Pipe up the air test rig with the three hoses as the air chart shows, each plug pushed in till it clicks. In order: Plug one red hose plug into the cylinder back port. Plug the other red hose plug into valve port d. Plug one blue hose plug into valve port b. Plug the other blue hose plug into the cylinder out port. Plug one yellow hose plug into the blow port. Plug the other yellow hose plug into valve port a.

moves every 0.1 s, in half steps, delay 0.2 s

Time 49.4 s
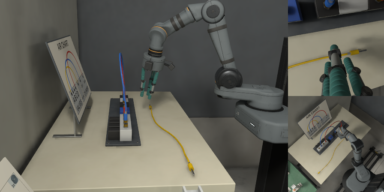C516 R509585551488596524433475570030e571489526

R520520504550478478500
R512520508547478481500
R510520510546478482500
R505522514537482484500
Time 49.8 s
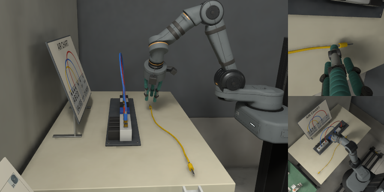C516 R513589552495583555418465546030e563491514

R501528518524488491500
R501524518514494495500
R501512510
R500502500500498500500
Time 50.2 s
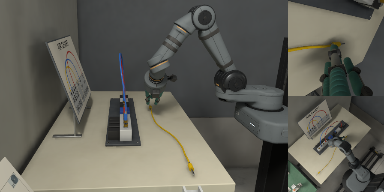C516 R514594555496572570412464531030e556495509

hold
hold
R498512521
R497524541
